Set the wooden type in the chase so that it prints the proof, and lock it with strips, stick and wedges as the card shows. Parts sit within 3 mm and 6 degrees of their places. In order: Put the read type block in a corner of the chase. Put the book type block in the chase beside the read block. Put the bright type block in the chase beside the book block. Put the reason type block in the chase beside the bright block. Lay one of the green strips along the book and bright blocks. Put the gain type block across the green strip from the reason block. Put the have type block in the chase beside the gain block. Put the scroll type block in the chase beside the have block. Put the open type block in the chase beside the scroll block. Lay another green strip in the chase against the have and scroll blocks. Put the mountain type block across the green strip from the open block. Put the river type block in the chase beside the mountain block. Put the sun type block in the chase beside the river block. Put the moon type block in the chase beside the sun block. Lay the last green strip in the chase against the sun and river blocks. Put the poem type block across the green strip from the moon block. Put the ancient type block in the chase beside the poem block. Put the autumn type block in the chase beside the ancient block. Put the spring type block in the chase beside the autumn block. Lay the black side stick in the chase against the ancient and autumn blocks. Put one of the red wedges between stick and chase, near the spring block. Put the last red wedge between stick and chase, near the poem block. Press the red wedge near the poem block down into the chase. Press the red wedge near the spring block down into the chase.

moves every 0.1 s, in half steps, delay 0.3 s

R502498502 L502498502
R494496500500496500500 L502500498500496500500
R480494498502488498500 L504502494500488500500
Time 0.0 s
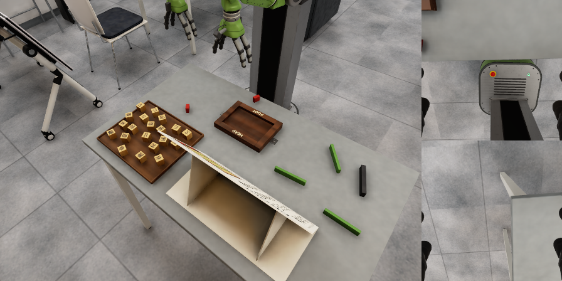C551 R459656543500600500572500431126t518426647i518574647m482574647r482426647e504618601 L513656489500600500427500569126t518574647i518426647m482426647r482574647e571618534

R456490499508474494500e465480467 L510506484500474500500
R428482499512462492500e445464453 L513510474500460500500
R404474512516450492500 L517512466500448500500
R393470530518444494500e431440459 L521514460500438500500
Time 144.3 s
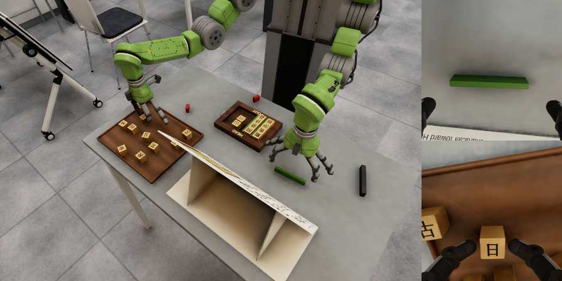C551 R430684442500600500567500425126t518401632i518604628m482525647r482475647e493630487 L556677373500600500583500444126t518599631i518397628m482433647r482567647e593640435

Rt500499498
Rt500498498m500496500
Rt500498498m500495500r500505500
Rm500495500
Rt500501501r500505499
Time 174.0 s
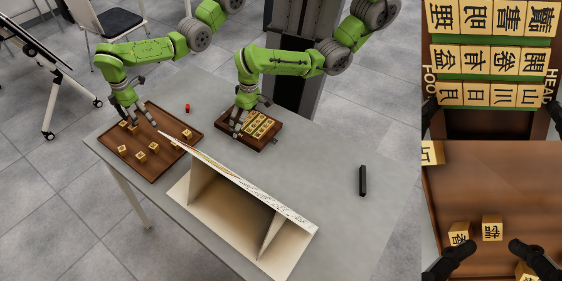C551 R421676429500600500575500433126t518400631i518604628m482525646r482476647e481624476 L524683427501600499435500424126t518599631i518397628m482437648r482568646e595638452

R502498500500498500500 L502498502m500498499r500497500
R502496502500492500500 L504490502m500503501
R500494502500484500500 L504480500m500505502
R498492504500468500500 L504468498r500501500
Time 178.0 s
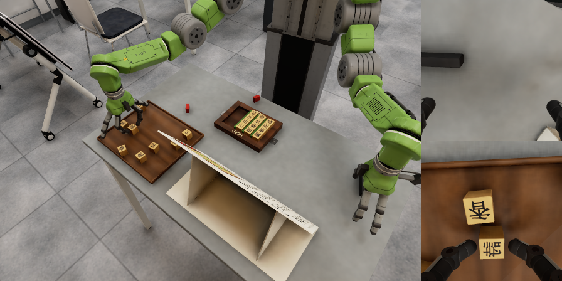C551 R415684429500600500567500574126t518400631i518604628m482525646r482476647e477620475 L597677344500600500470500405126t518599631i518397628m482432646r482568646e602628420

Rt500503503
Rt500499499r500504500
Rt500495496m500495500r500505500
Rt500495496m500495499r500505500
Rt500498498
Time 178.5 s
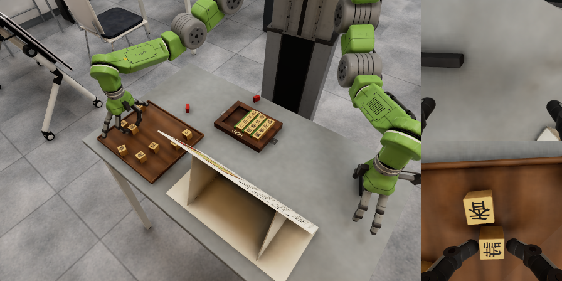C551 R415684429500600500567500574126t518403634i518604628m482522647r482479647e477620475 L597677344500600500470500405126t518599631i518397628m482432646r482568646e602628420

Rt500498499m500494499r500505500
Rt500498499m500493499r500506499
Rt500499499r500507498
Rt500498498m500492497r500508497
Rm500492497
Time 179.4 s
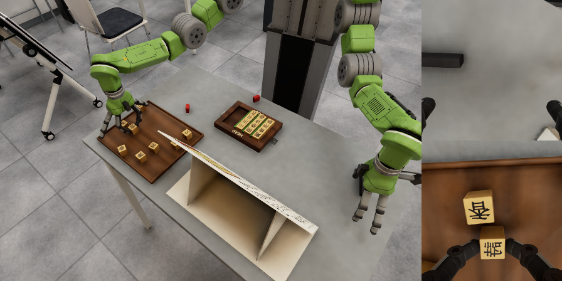C551 R415684429500600500567500574126t518396628i518604628m482519647r482481647e477620475 L597677344500600500470500405126t518599631i518397628m482432646r482568646e602628420

R502460502
R504448502
R516452502
R534466503
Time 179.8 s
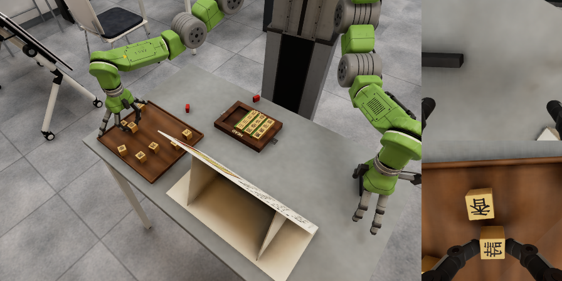C551 R415680429500600500567500574126t518397628i518604628m482519647r482481647e477619475 L597677344500600500470500405126t518599631i518397628m482432646r482568646e602628420

R560480505
R586492506
R606500508
R616500510502498498500
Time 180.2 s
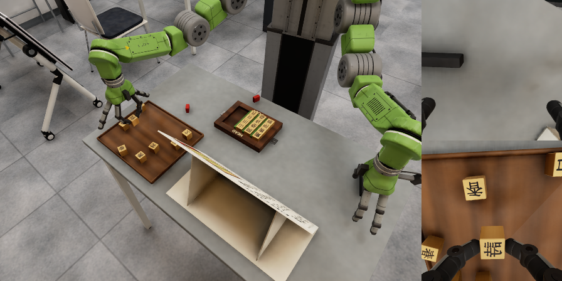C551 R422672429500600500567501574126t518397628i518604628m482519647r482481647e482620477 L596677344500600500470500405126t518599631i518397628m482432646r482568646e602628420

R620500512
R620502514
R618502516
R618502518500498498500
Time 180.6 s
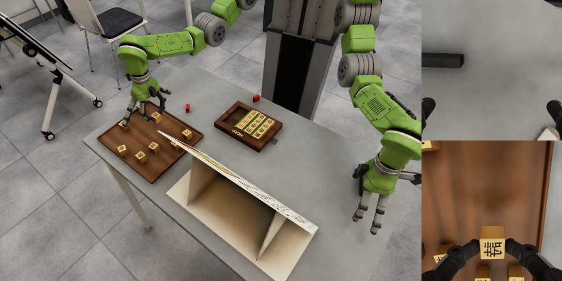C551 R442671431499600500566501575126t518397628i518604628m482519647r482481647e495624483 L597677344500600500470500405126t518599631i518397628m482432646r482568646e602628420

R618502520
R618502524
R619502526
R619504530
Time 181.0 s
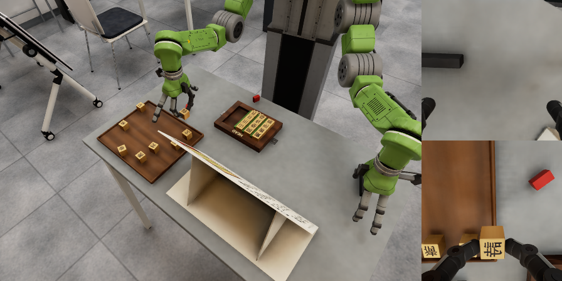C551 R471672434499600499565501576126t518397628i518604628m482519647r482481647e513629496 L597677344500600501470500405126t518599631i518397628m482432646r482568646e602628420

R617504532
R613506534
R601508534502498496500
R587510532
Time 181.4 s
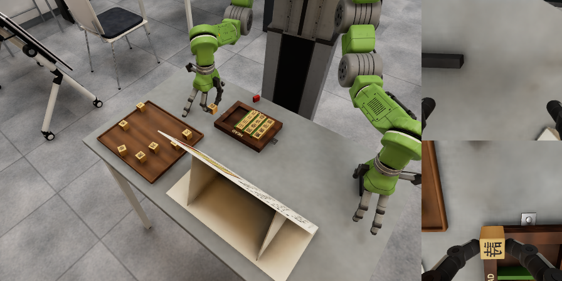C551 R493672439499600499565501576126t518397628i518604628m482519647r482481647e520630506 L597677344500600501470500405126t518599631i518397628m482432646r482568646e602628419

R563510525
R540508517500500498500
R518504508
hold
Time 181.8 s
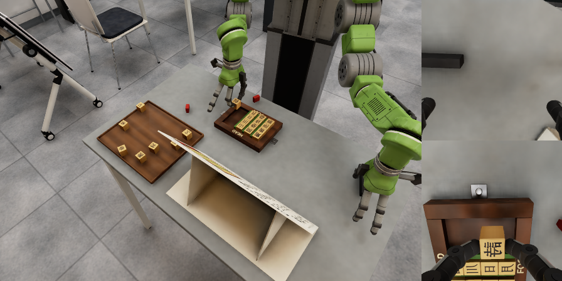C551 R514673446499600500565500576126t518397628i518604628m482519647r482481647e522632520 L597677344500600500470500405126t518599631i518397628m482432646r482568646e602628419

hold
hold
R500508502
R500518502
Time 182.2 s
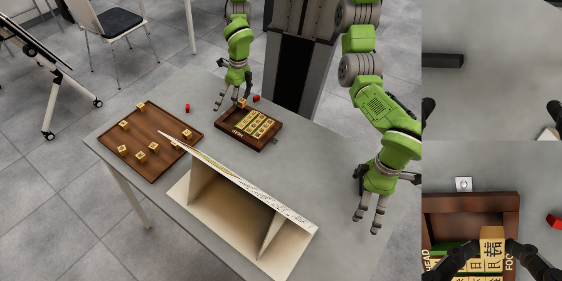C551 R517674447500600500565500576126t518397628i518604628m482519647r482481647e522632521 L597677344500600500470500405126t518599631i518397628m482432646r482568646e602628419

R500524504
R500528504500500502500
R500528502
R500524502
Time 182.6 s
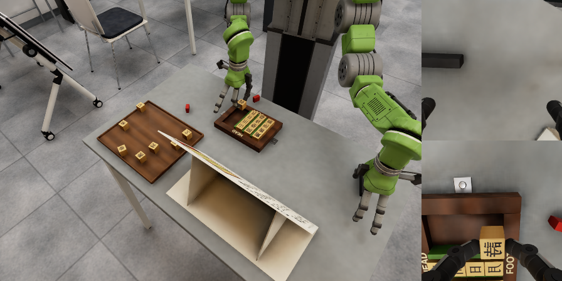C551 R517677447500600500565500576126t518397628i518604628m482519647r482481647e522633521 L597677344500600500470500405126t518599631i518397628m482432646r482568646e602628419

R498514502500500500500
R498506502
R500502504
hold
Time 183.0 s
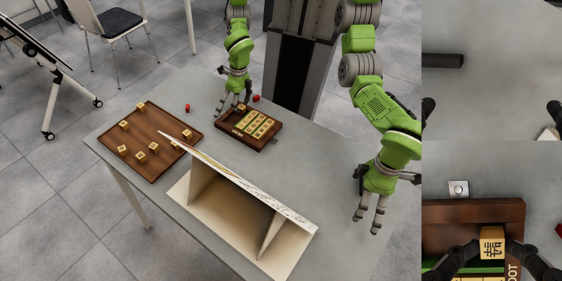C551 R517682447499600500565500576126t518397628i518604628m482519647r482481647e522636522 L597677344500600500470500405126t518599631i518397628m482432646r482568646e602628419

R500500502
hold
R500500502
hold
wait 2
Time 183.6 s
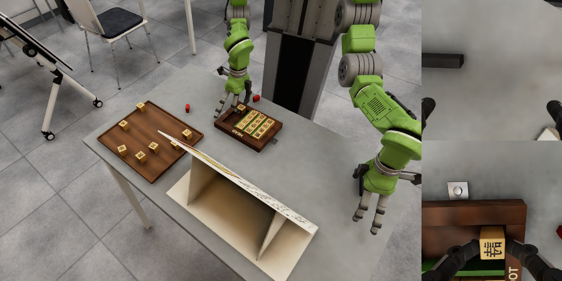C551 R516683447499600501565500576126t518397628i518604628m482519647r482481647e522636522 L597677344500600500470500405126t518599631i518397628m482432646r482568646e602628419

hold
Rt500502503m500504500r500496500
Rt500499500m500504499r500496499
hold
R498500502m500504499r500495499
Rm500503500r500497500
R500500504
hold
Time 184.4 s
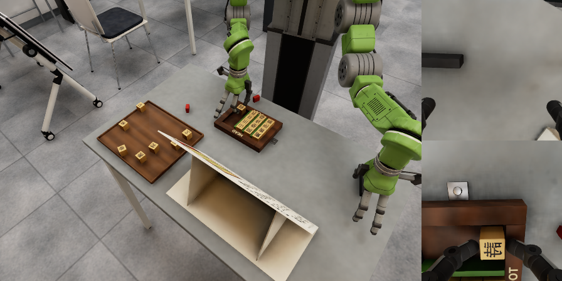C551 R516683447499600501565500576126t518396628i518604628m482523646r482477646e522636522 L597677344500600500470500405126t518599631i518397628m482432646r482568646e602628419

hold
hold
R500492502t500501500
R500482500
R496468500t500501501
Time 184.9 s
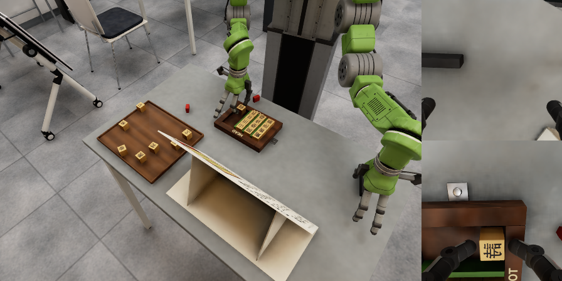C551 R516683447499600501565500576126t518396628i518604628m482525646r482475646e522636522 L597677344500600500470500405126t518599631i518397628m482432646r482568646e602628419

R490462498500504500500t500502502
R472466491500510500500
R452478481500518500500t500501500
R427488471500528500500
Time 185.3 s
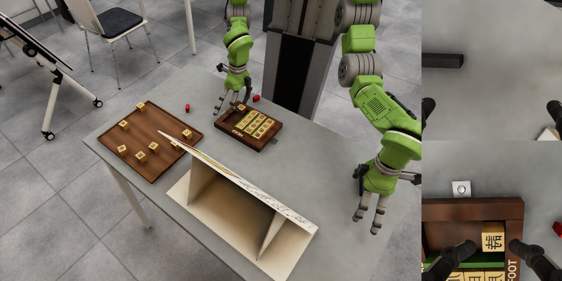C551 R516678447499600500565500576126t518397628i518604628m482525646r482475646e522635521 L597677344500600500470500405126t518599631i518397628m482432646r482568646e602628419

R409496468500534502500t500500501
R399498470500538502500t500502501
R395498474500540502500t500501500
R394498482500544502500t500499498
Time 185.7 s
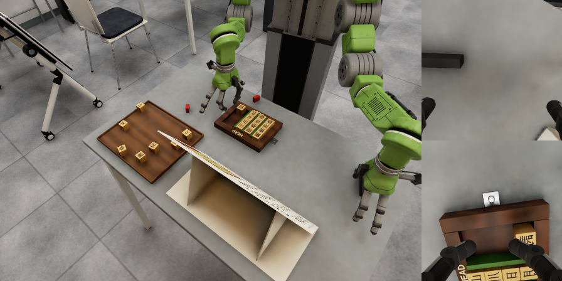C551 R501674441500600501579500562126t518398629i518604628m482525646r482475646e522633511 L597677344500600500470500405126t518599631i518397628m482432646r482568646e602628419

R392500490500546502500t500500499
R392500502498546502500t500502501
R392498514498548502500
R395498526500550502500t500503502
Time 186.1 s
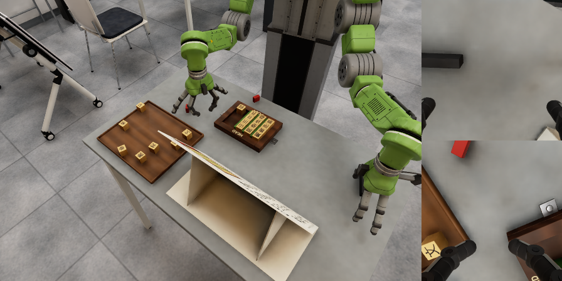C551 R478674436500600501594499534126t518399629i518604628m482525646r482475646e516633499 L597677344500600500470500405126t518599631i518397628m482432646r482568646e602628420

R397498534500550502500t500503502
R401500544500552502500t500503502
R403500550500554502500t500503502
R407502556500556502500t500503502
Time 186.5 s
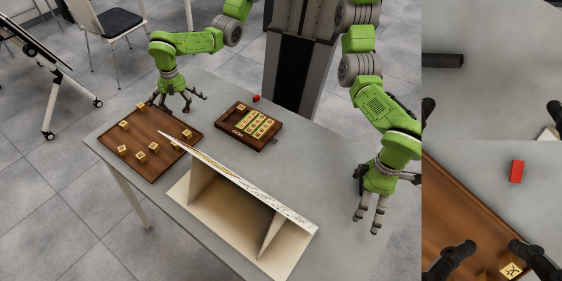C551 R455674441501600501600499498126t518403631i518604628m482525646r482475646e507633493 L597677344500600500470500405126t518599631i518397628m482432646r482568646e602628420

R411502558500556504500t500503502
R421506554500552504500t500503502
R433508545500544502500t500503502
R453506533500532502500t500503502
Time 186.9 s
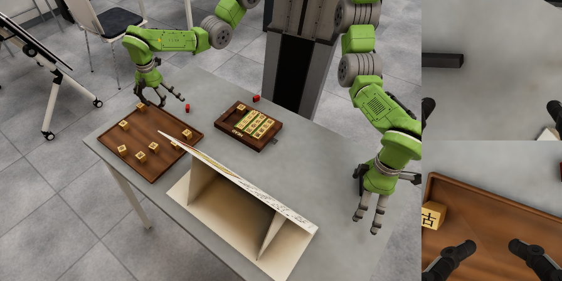C551 R437674450501600500593499463126t518406634i518604628m482525646r482475646e499633492 L597677344500600500470500405126t518599631i518397628m482432646r482568646e602628420

R474504521500520502500t500502502
R490502512500510502500
hold
Rt500499500
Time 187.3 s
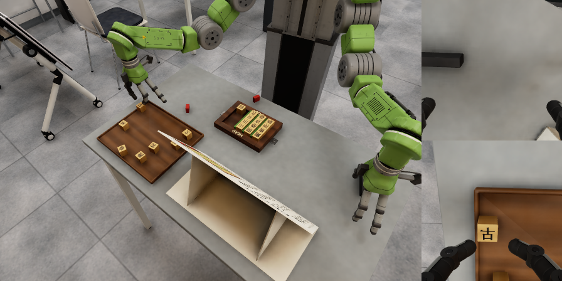C551 R424676459501600500578499437126t518410636i518604628m482525646r482475646e491633492 L596677344500600500470500405126t518599631i518397628m482432646r482568646e602628420

hold
Rt500498499
Rt500498498
R500498500t500497498
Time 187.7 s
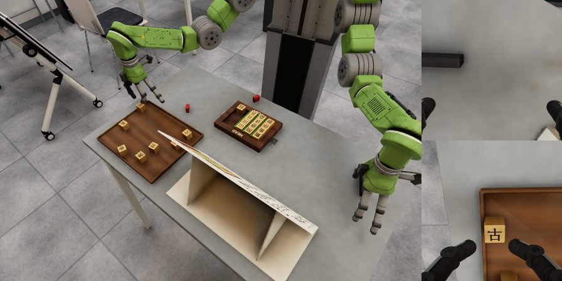C551 R424676460500600500577500436126t518409636i518604628m482525646r482475646e491633493 L597677344500600500470500405126t518599631i518397628m482432646r482568646e602628420

R502498500t500498499
R502498500t500500501
Rt500499500
Rt500498499
Rt500497498
R502504502t500497497
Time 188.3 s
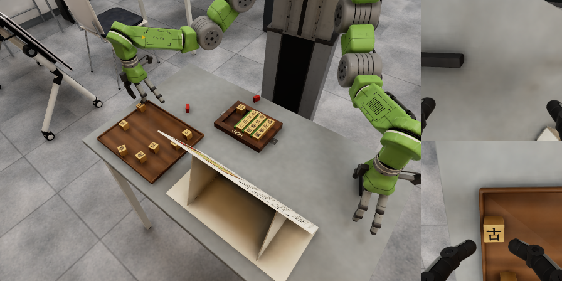C551 R424676459500600500577500436126t518406636i518604628m482525646r482475646e491633492 L597677344500600500470500405126t518599631i518397628m482432646r482568646e602628420

R502516500t500497498
R502524500500502500500
R502528500t500500501
R502526500500502500500t500498499
R502520500t500497497
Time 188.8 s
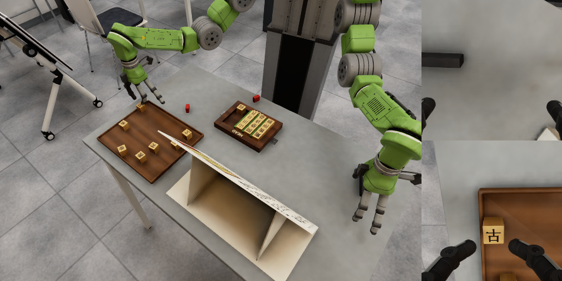C551 R424679459500600500577500436126t518402632i518604628m482525646r482475646e491634493 L597677344500600500470500405126t518599631i518397628m482432646r482568646e602628420

R502512502t500495495
hold
Rt500499499
Rt500502501
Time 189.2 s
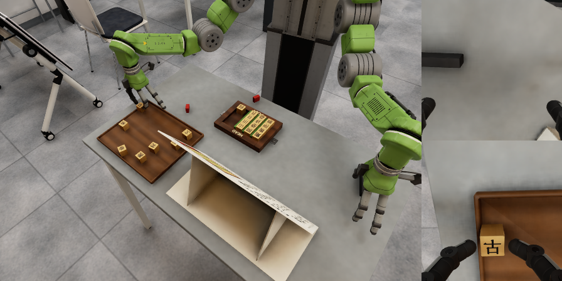C551 R424684459500600500576500435126t518400631i518604628m482525646r482475646e492636493 L597677344500600500470500405126t518599631i518397628m482432646r482568646e602628420

Rt500502502
Rt500505505m500496501r500504501
Rt500502502
Rt500499500
Rt500496497m500495500r500505500
